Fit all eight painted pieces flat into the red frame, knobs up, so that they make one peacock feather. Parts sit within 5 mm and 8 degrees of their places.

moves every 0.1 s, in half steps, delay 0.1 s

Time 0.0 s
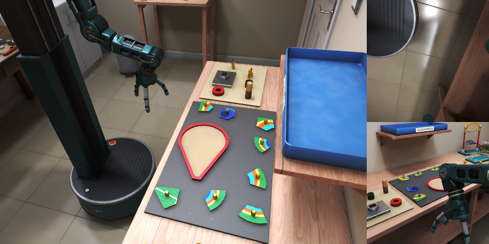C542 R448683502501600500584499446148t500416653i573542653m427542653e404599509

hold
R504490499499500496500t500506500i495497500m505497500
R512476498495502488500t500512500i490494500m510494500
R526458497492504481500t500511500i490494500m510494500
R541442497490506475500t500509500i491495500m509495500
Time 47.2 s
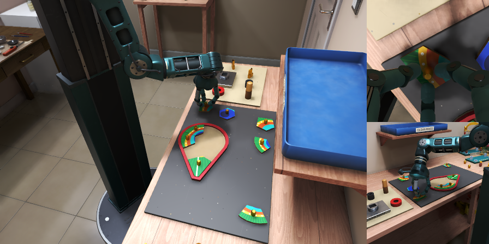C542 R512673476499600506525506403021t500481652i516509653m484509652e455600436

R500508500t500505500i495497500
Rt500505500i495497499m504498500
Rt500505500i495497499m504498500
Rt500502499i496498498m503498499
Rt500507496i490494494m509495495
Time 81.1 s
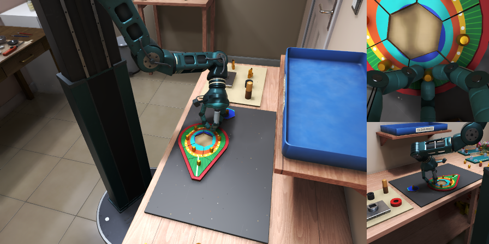C542 R515672437487597480492519598013t500485652i513508652m488507652e464597441

Rt500498500
Rm497502500
Rt500499500i502501500m497502500
R500498500t500498500
R500490500m498501500
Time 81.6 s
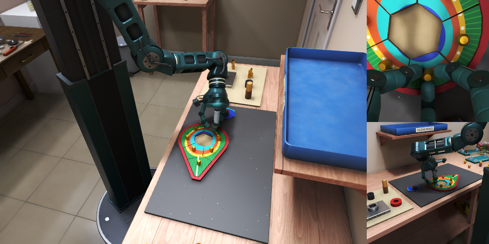C542 R515672437487597480492519598018t500483652i515509652m485508652e464597441

R500478500
R500470500
R501470502500502497500
R502482506505504491500
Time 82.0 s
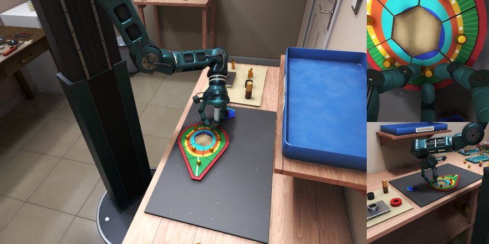C542 R516668437488597480492519598021t500481652i516509652m484509652e463598441

R506496511510508481500
R511502519518514472500
R519500529523522462500
R526500541528530461500
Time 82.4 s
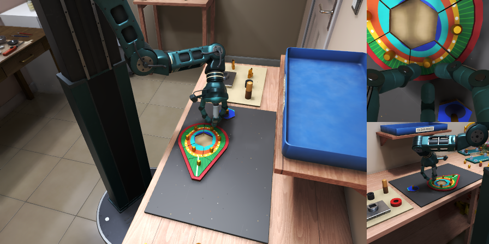C542 R517666439499599488499512599021t500481652i516509652m484510652e458599439

R534500553528536469500
R547500565530542486500
R553498570530546501500
R548498561529542513500
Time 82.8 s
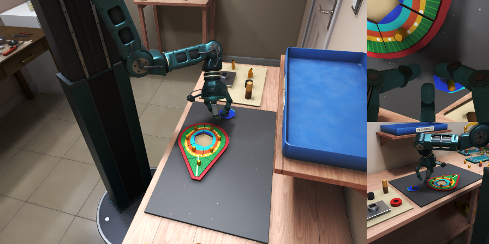C542 R524666450519598505525491596021t500481652i516509652m484510652e458599439

R537498545527530517500
R523502528522520513500
R513508515515512508500
R502508506508504504500
